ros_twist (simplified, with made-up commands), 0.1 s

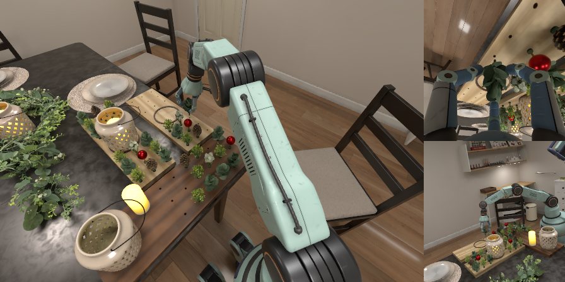R 623 -229 105, 19 14 -97, -18 98 11, 47, tips 0 -32 146, 28 16 146, -27 16 146. Base. Head -42 50. Camera 34 158 676, 48 -43 -76, -67 -74 0

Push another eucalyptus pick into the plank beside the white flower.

twist: {linear: {x: 0.007, y: 0.002, z: -0.029}, angular: {x: 0.00, y: 0.00, z: 0.00}}
gripper: {position: 0.032}
thumb: {thumb_x: 0.000, thumb_y: 0.000, thumb_z: 0.000}
index: {index_x: 0.000, index_y: 0.000, index_z: 0.000}
middle: {middle_x: 0.000, middle_y: 0.000, middle_z: 0.000}
cmd_vel: {linear: {x: 0.000, y: 0.000}, angular: {z: 0.00}}
head: {pan: 0.00, tilt: 0.00}
